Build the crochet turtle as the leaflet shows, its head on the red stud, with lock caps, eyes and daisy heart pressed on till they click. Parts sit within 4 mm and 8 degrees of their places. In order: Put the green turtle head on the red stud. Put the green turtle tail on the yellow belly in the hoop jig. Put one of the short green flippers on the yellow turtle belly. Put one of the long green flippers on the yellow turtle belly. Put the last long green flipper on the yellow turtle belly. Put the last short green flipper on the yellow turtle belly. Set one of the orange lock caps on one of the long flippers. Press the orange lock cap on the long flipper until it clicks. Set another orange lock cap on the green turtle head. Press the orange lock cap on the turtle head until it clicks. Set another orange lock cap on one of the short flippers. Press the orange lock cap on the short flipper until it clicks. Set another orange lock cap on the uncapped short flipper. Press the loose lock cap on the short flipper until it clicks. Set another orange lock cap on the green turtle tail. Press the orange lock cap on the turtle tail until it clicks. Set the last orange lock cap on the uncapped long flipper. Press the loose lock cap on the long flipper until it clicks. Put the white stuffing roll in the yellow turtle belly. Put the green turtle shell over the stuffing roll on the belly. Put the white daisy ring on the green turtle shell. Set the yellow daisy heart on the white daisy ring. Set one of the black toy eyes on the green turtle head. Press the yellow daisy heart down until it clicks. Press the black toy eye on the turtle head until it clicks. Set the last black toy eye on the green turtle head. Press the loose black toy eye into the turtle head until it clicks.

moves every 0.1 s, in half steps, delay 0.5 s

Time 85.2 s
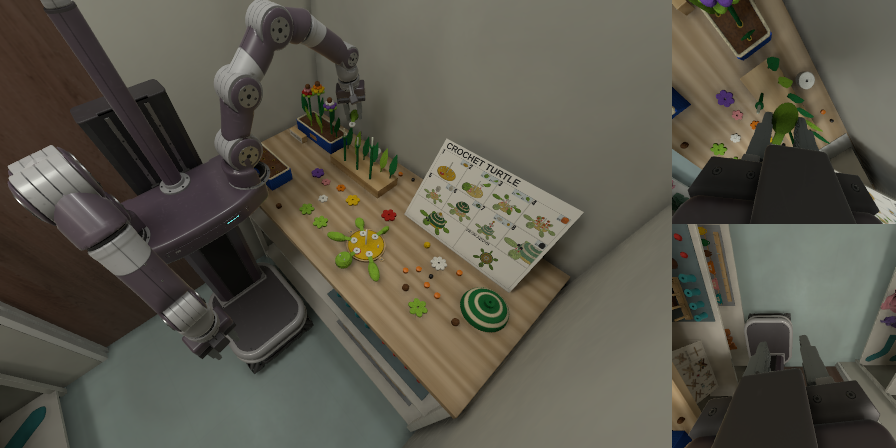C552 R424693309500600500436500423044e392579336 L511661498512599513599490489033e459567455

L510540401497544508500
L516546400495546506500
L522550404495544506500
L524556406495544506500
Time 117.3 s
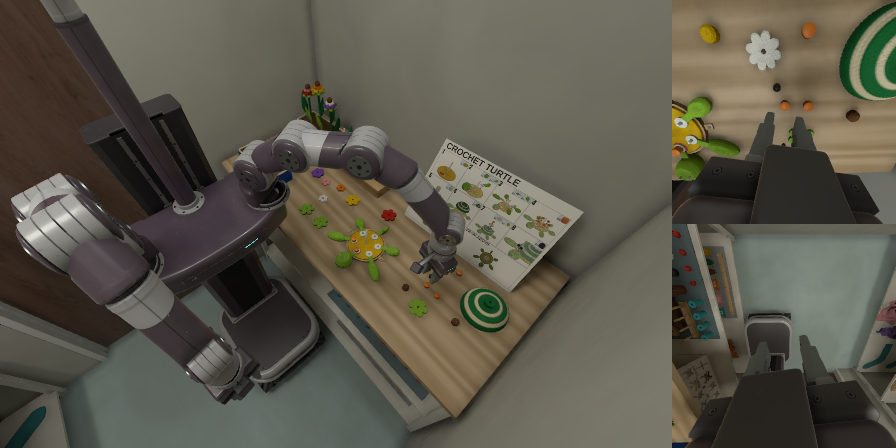C552 R441693288500600500436500423044e409579315 L562706361500600500542500409028e512603380

hold
hold
hold
L498508500
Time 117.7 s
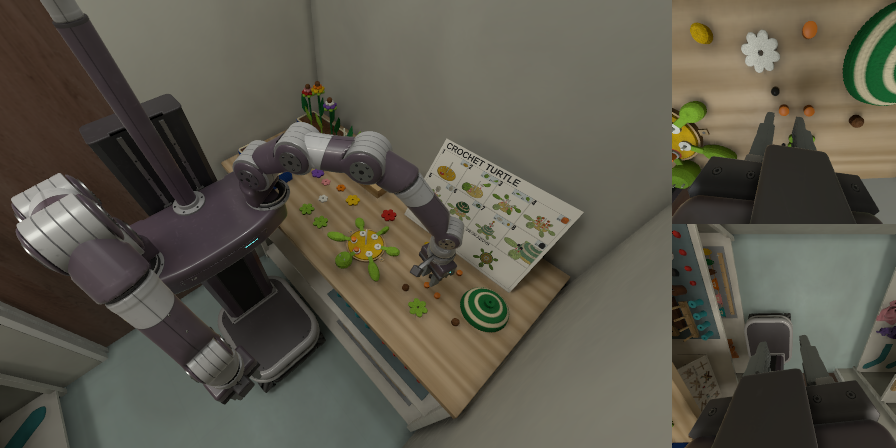C552 R441693288500600500436500423044e409579315 L562710361500600500542500409028e513606380

L498522500
L498530500
L498532498
L496528498
L498520500
L498512502
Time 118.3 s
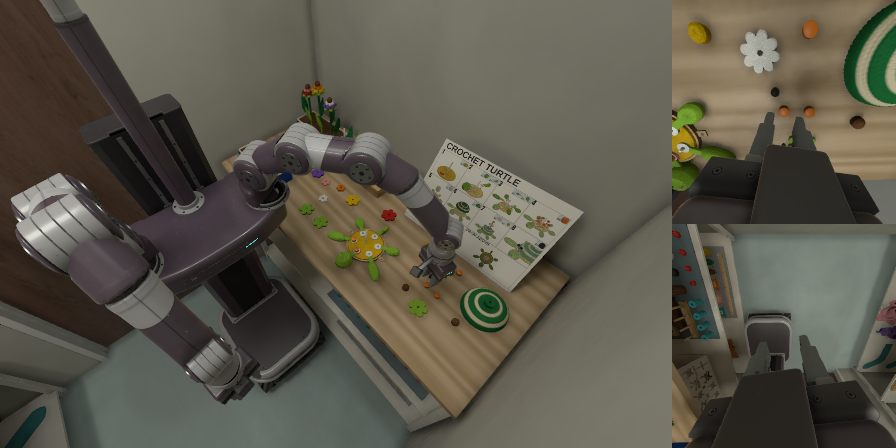C552 R441693288500600500436500423044e409579315 L562711361500600500542500409028e513606380

L498506500
L498502500
L498500500
hold
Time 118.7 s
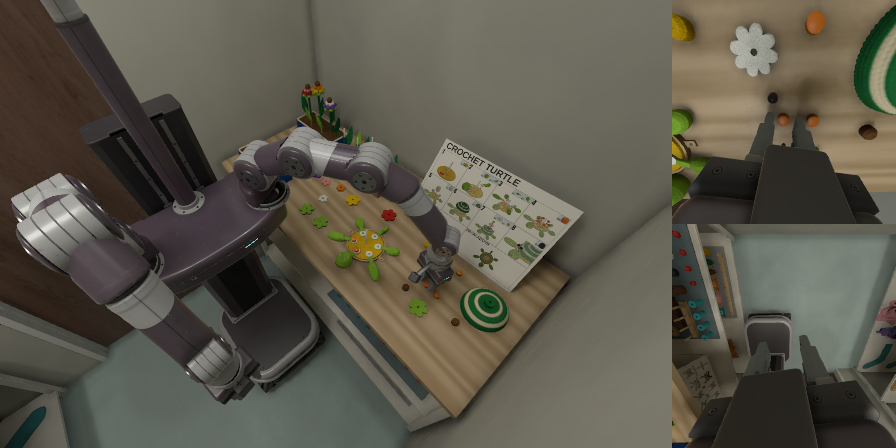C552 R441693288500600500436500423044e409579315 L562718361500600500542500409028e514612379

L496498500500500500472
hold
hold
hold
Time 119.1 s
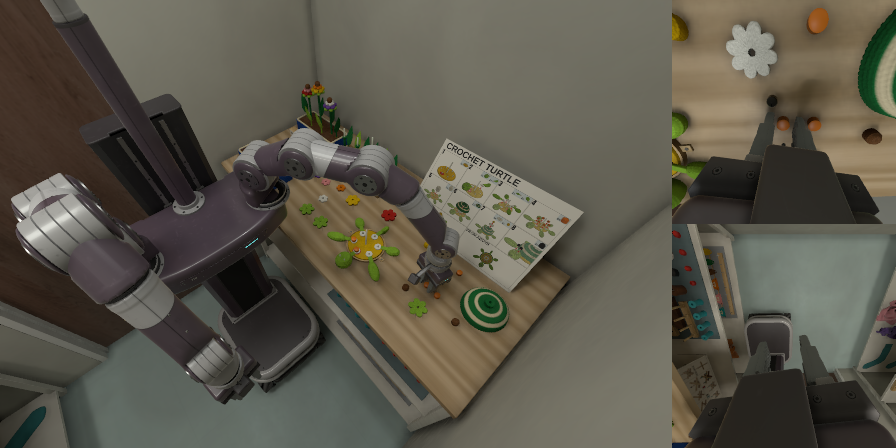C552 R441693288500600500436500423044e409579315 L562720361500600500542500409028e515614379

hold
hold
L498486502
L499474508
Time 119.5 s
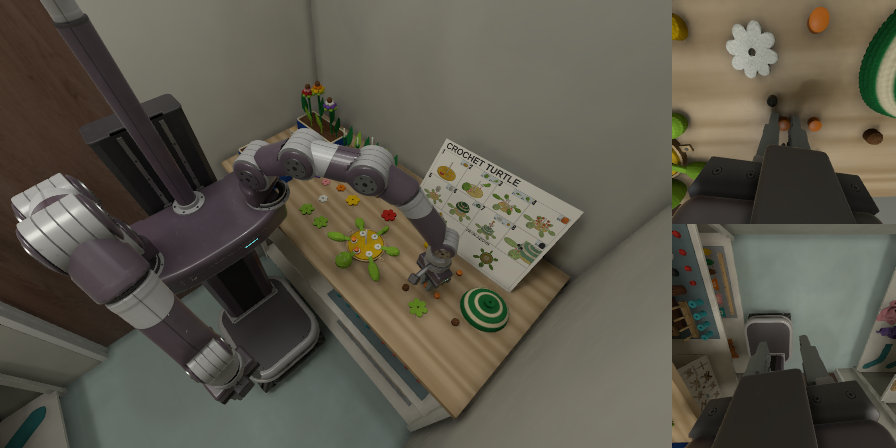C552 R441693288500600500436500423044e409579315 L562720361500600500542500409017e515614379

L502470528
L504474552500498500500
L502478576500494500500
L497480591502492500500
L486482595502492500500
L470486593502490500500
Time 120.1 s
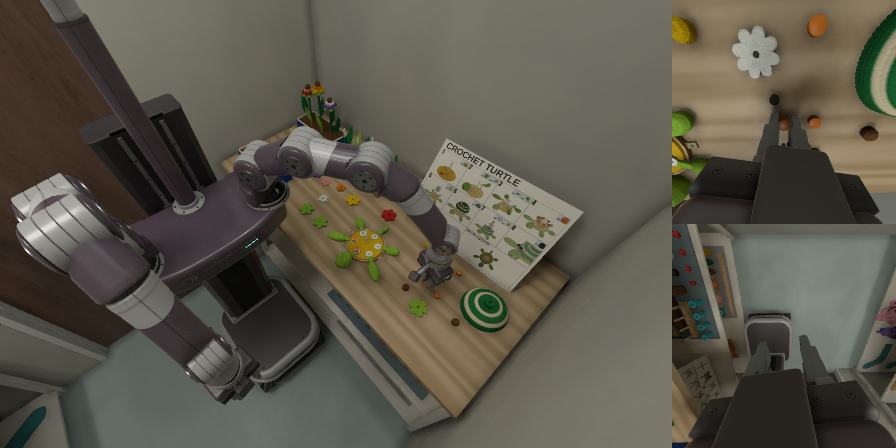C552 R441693288500600500436500423044e409579315 L562717362500600500542500409017e514612380

L451486582502488500500
L434486572502488500500
L420488557500488502500
L409490546500488502500
